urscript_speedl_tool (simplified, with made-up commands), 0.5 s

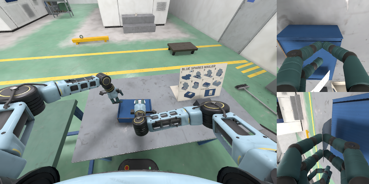R 9 527 342, -1 50 87, 1 87 -50, 0, tips 19 -5 130, 19 6 130, -19 7 130, -19 -4 131. L -144 572 391, 26 97 0, -1 0 100, 0, tips 19 6 132, 19 -8 132, -19 -7 131, -19 58 131. Base. Head 0 50. Camera 703, 0 77 64, 100 0 0

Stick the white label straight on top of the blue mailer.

right: speedl(in_tool([-0.002, 0.001, 0.000, 0.00, 0.00, 0.00]), a=5)
right: rq_move(255)
right: set_thumb([0.000, 0.000, 0.000])
right: set_index([0.000, 0.000, 0.000])
right: set_middle([0.000, 0.000, 0.000])
right: set_ring([0.000, 0.000, 0.000])
left: speedl(in_tool([0.000, 0.000, 0.000, 0.00, 0.00, 0.00]), a=5)
left: rq_move(255)
left: set_thumb([0.000, -0.001, 0.001])
left: set_index([0.000, 0.003, 0.000])
left: set_middle([0.000, 0.002, 0.000])
left: set_ring([0.000, -0.017, 0.000])
set_base([0.000, 0.000, 0.000])
set_head([0.00, 0.00])
